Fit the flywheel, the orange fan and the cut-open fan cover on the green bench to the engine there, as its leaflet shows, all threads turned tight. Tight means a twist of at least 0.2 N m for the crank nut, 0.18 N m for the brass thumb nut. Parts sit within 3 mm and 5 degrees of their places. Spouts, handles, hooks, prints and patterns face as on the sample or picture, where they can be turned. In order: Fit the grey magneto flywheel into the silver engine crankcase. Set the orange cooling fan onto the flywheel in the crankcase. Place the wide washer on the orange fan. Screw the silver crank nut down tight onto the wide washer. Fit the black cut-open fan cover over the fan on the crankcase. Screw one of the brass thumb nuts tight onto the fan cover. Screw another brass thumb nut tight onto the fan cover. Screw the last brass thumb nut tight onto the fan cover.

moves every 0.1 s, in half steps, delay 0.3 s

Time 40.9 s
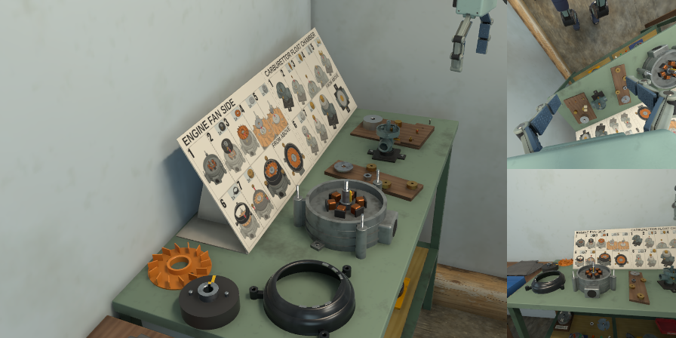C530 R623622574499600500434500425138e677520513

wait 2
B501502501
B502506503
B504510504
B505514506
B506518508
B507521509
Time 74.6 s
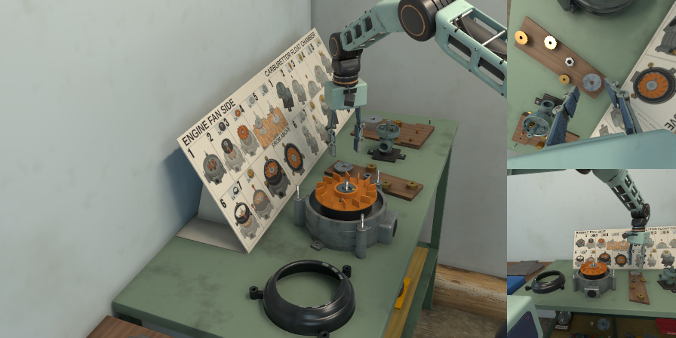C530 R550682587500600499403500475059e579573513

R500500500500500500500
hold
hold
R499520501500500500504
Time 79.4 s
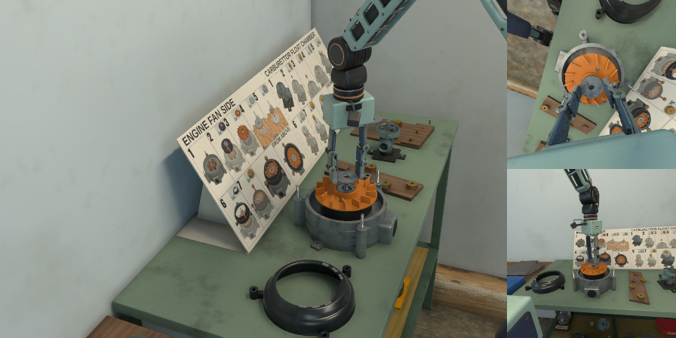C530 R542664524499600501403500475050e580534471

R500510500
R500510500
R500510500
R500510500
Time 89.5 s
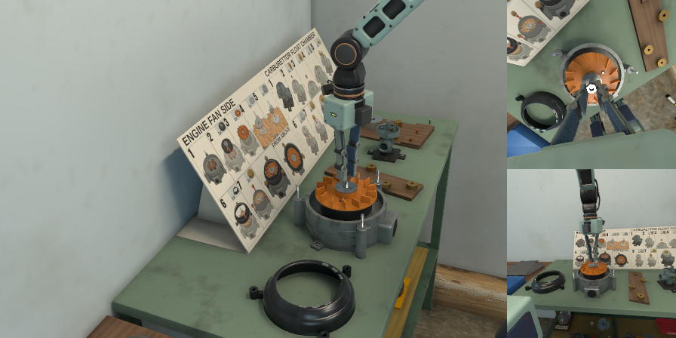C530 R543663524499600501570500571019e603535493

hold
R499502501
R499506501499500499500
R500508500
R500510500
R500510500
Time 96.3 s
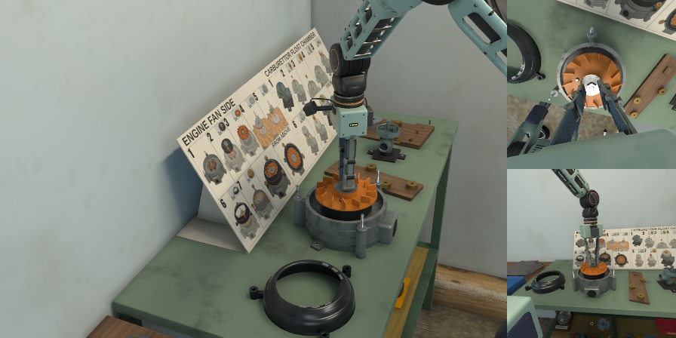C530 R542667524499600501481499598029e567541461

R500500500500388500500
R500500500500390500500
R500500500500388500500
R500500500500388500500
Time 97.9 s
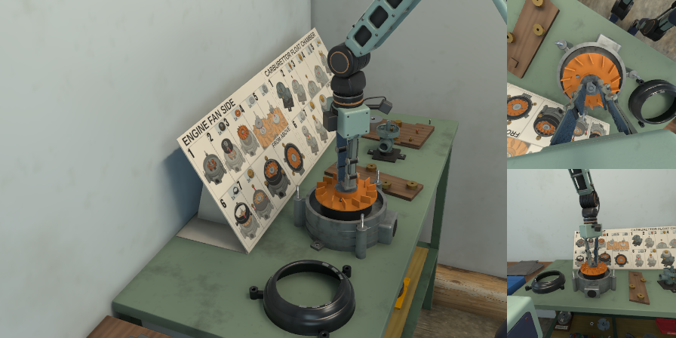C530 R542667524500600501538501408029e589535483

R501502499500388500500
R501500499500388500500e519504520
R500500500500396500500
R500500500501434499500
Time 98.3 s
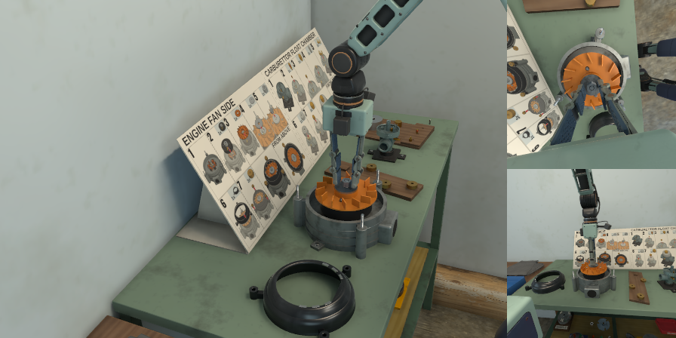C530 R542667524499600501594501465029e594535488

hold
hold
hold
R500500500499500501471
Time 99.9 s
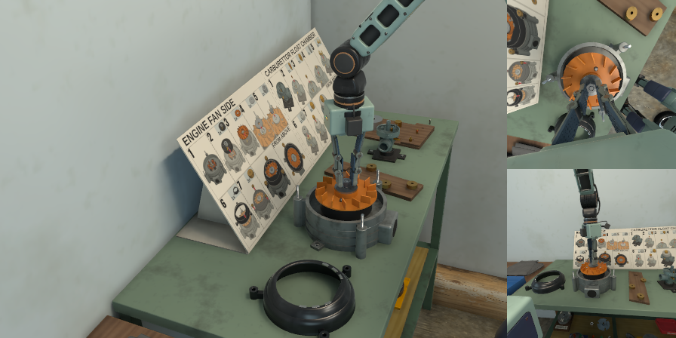C530 R543667524499600501600501492019e594535488

R500500500499612501500
R500500500500612503500
R500500500501610501500
R500500500501612501500
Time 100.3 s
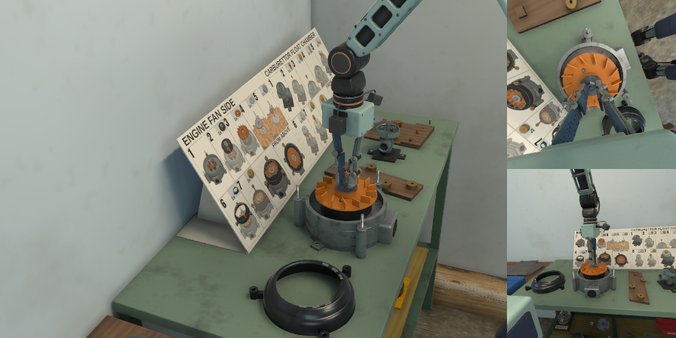C530 R542667524500600501569501428019e591535485

R501500499501612501500
R501500499501612501500
R501500499501612501500
R500500497501612501500
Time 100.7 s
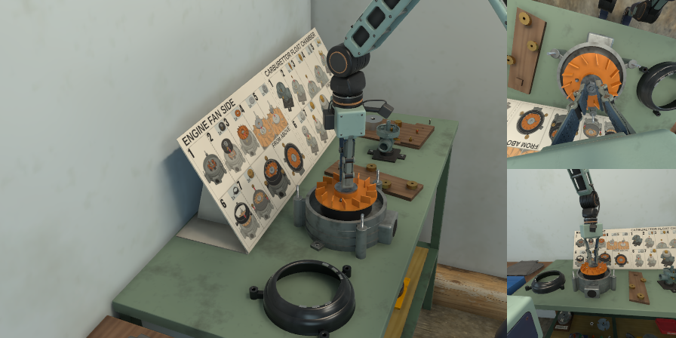C530 R542667524500600501493501400019e586535480

R500500497501610501500
R500500497501612501500
R500500497501612501500
R500500497503612500500e470508465
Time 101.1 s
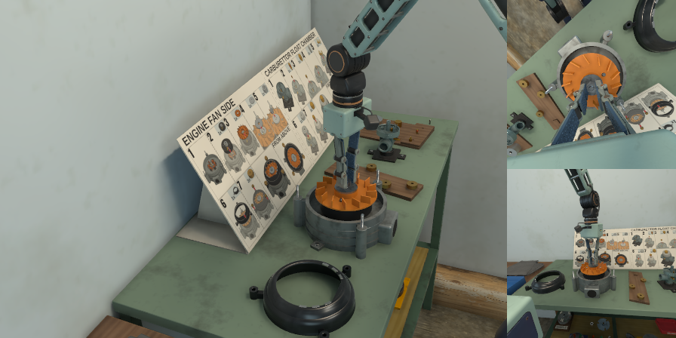C530 R542667524500600500421500439019e581535475

R500500497503610500500
R500500497503610500500
R500500497503612500500
R499500499503612500500
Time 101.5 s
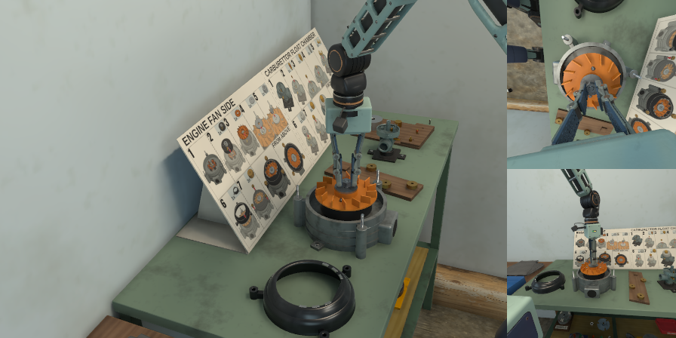C530 R542667524499600500402499518019e575537469

R499500499500610500500
R499500499500612500500
R499500499501610499500
R499500499500612500500
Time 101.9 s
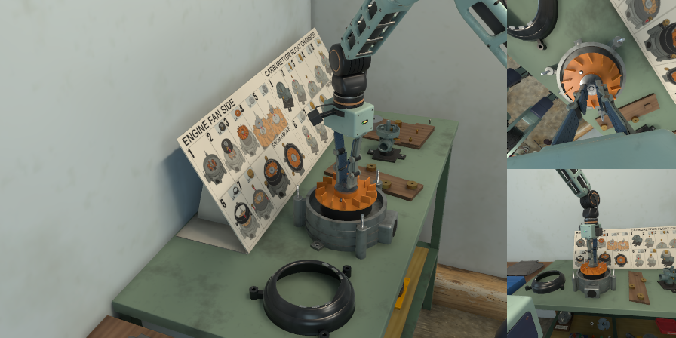C530 R543667524499600501448499585019e569540463

R499500499501610501500
R499500499501612499500e467532465
R499500499500612500500
R499500499501604501500
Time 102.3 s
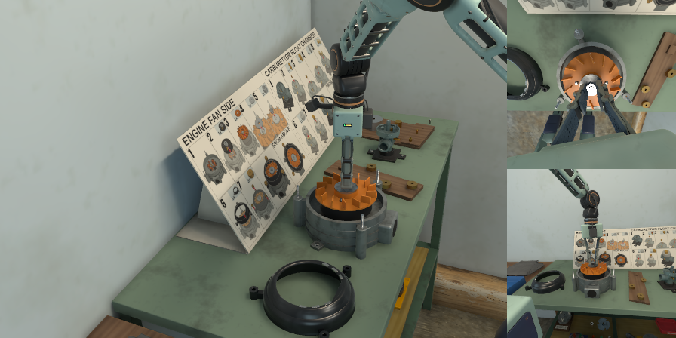C530 R542667524499600501538500593019e562545456

R499500499500566500500
hold
hold
hold
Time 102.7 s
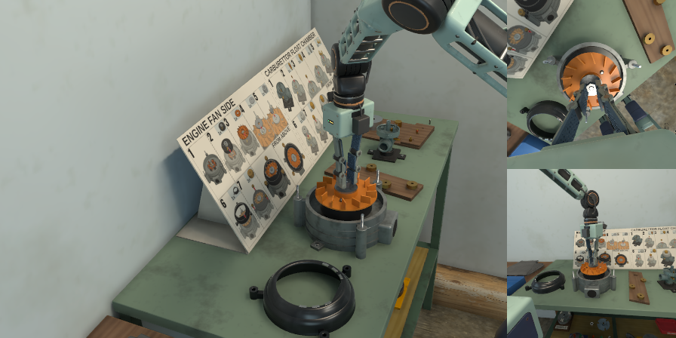C530 R542667524499600501592500540019e556551451

R499500499500500500510
hold
hold
hold
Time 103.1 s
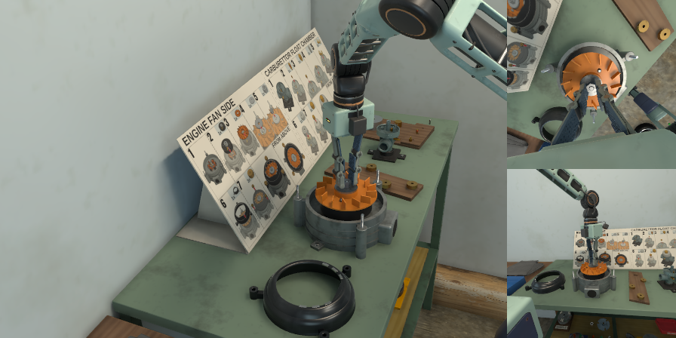C530 R542667524499600501593500536019e556551451

R501502501500474500500
R501502501500430500500
R501500501500400500500
R501498501501388499500
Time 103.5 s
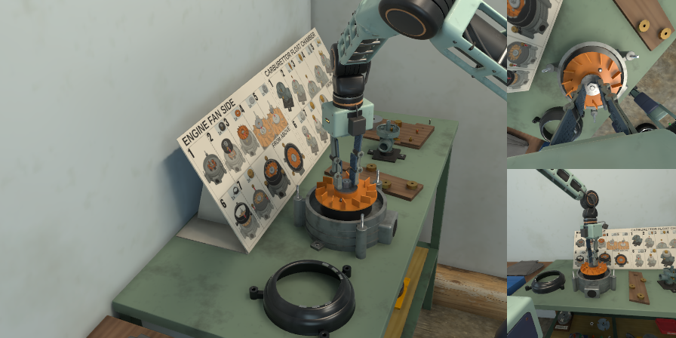C530 R542667524499600501592500538029e556551450

R500498500501388499500
R499500499500390500500e525478523
R501500499499388499500
R503500500499388499500
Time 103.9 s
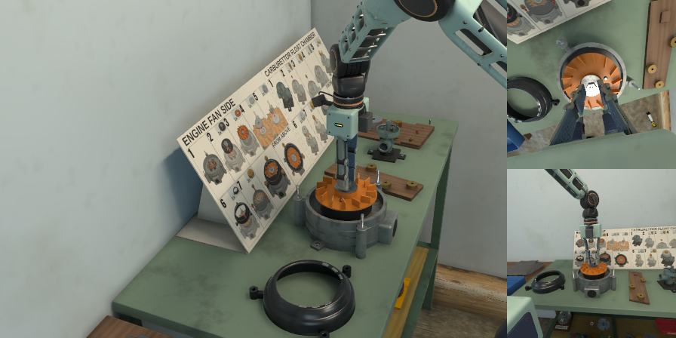C530 R542667524499600502534499594029e563545456

R500500500500388500500
R499500501500388500500
R500500500500388500500
R500498500500388500500
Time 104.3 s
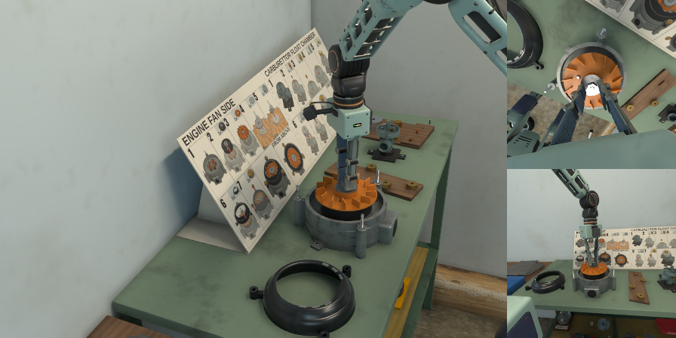C530 R542667524500600501462499593029e567542461

R501500499500388500500
R500500500499390499500
R500500500499390499500
R499498501500388500500
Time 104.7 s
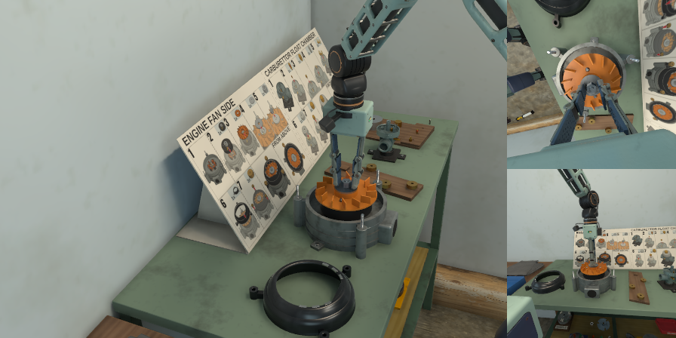C530 R542667524499600501403499523029e575537468

R500500500500388500500
R501500499500390500500
R500500500500388500500
R500500500501390499500
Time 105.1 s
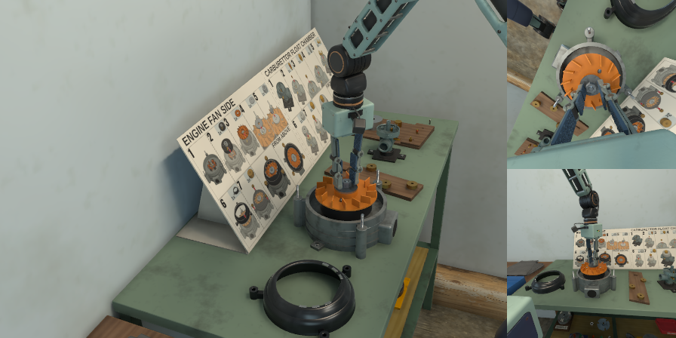C530 R542667524499600501417500444029e580535474

R500500500501390499500
R500500500499390499500
R501500501499390499500
R500502500500390500500e516500520
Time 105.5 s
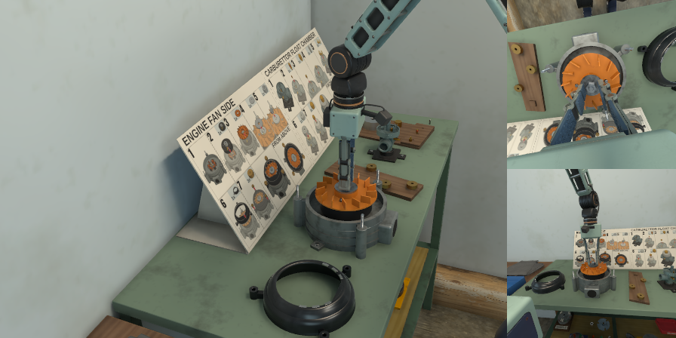C530 R542667524499600502487502401029e586534479

R500500500500390500500
R500500500499388499500
R500500500500390500500
R500500500500390500500
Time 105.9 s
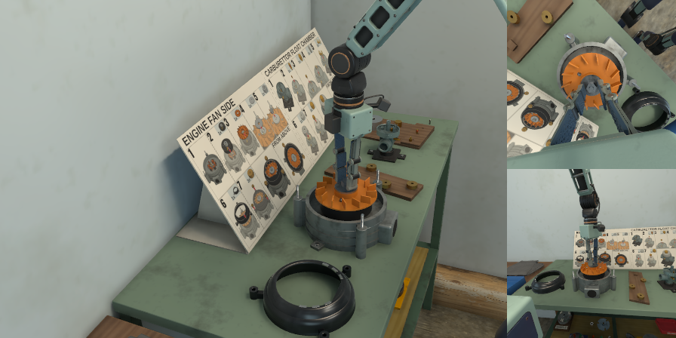C530 R542667524499600501565501424029e590534484

R500500500501390499500
R500500500500390500500
R501500499500412500500
R503500500500460500500
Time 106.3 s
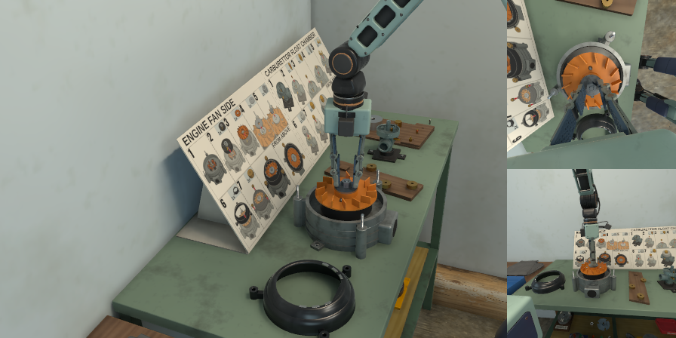C530 R542667524500600501600500496029e595535490

R499500499500490500500
hold
hold
R500500500500502500471
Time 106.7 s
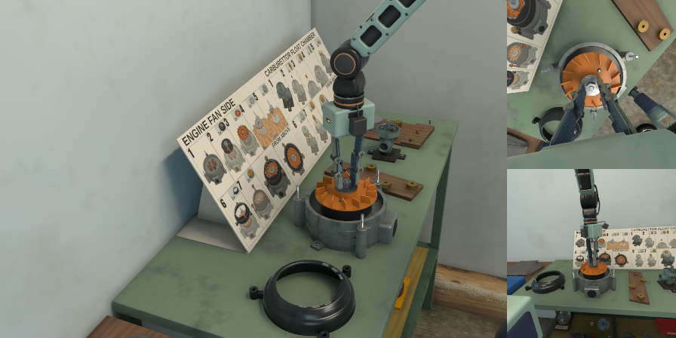C530 R543667524499600501593500536029e598536492

hold
hold
hold
hold
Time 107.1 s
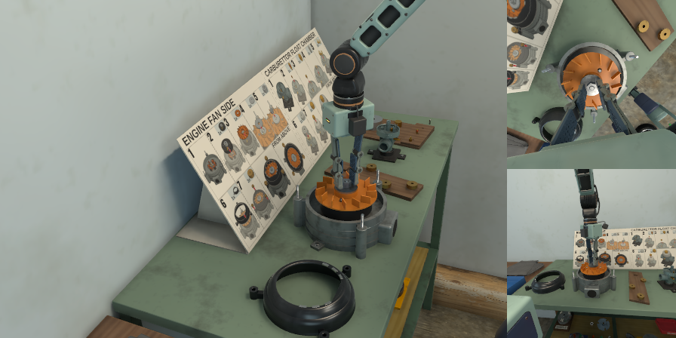C530 R542667524499600501594500535022e598536492

hold
R500500500500522500500
R500500500500564500500
R500500500500596500500
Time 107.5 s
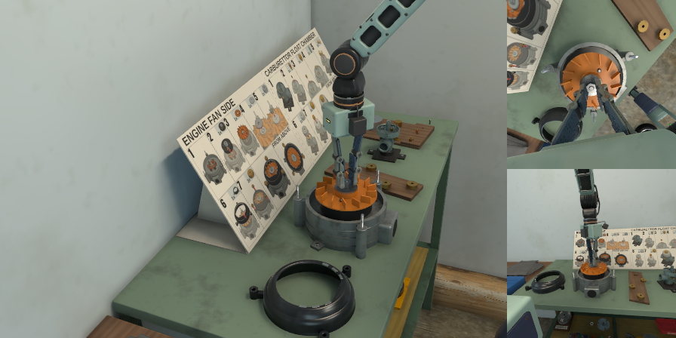C530 R543668524500600501594500535019e598536492

R500500500499604501500
R500500500499606501500
R500500500501604501500
R500500500501604501500
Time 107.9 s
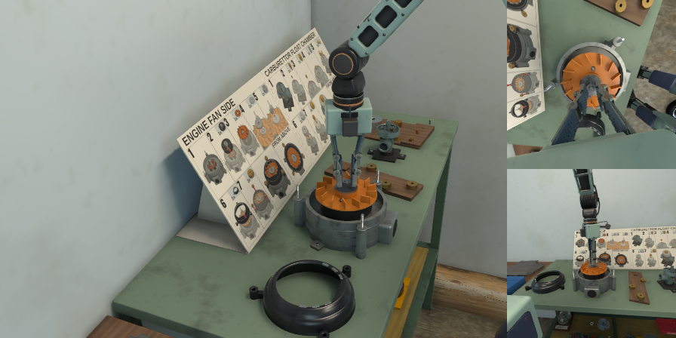C530 R543668524500600501597500475019e594535489

R500500500500604503500
R500500500501602501500
R500500500501604501500
R501500499501606501500
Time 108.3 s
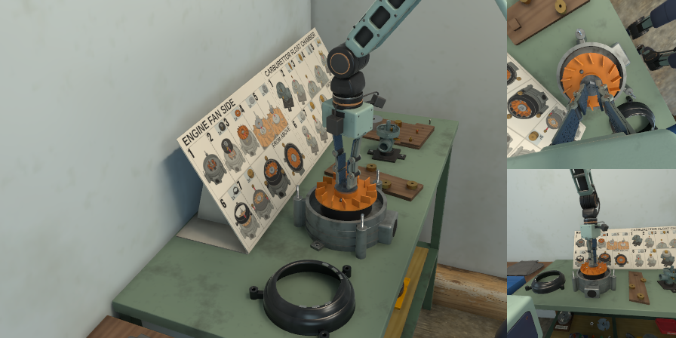C530 R542668524500600501559500419019e590535485

R501500499501602501500
R501500499501604501500
R500500497501604501500
R500500497501604501500e474502467
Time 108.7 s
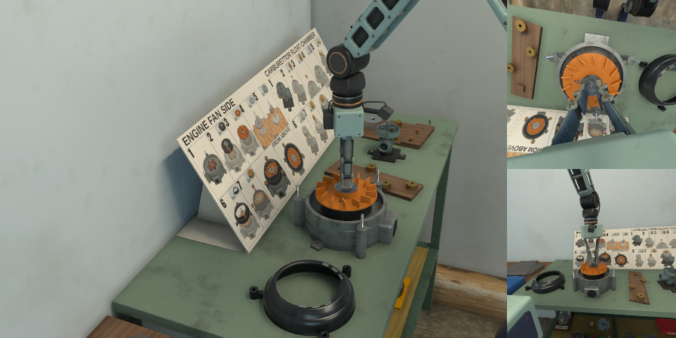C530 R542668524500600500475500403019e584535479

R500500497503604500500
R500500497503606500500
R500500497503606500500
R500500497503604500500
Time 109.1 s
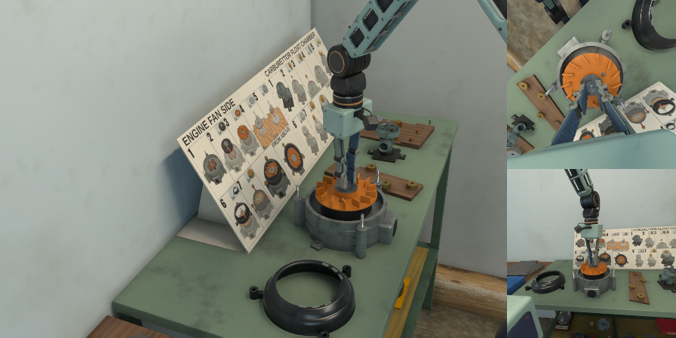C530 R542668524500600500414500449019e579536474

R500500497503604500500
R499500496501602501500
R499500496500604500500
R497500497500604500500
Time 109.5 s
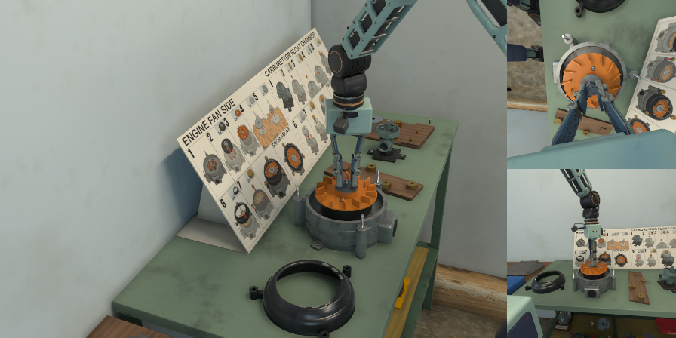C530 R542668524499600500401499516019e575537470

R497500497500604500500
R497500497500606500500
R497500497501604501500
R497500497500604500500
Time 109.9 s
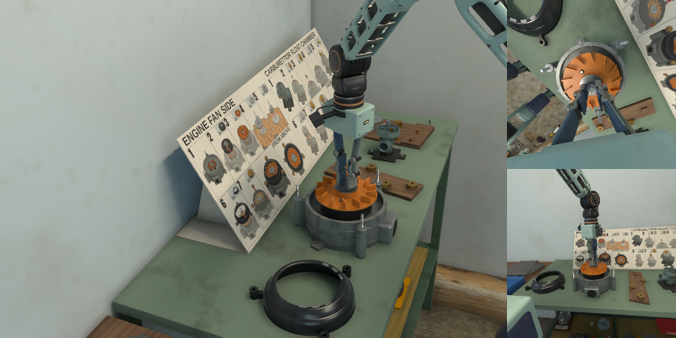C530 R543668524499600501450499586019e568540463

R497500497500604500500
R499500499501602501500
R499502499500604500500
R497502500500606500500
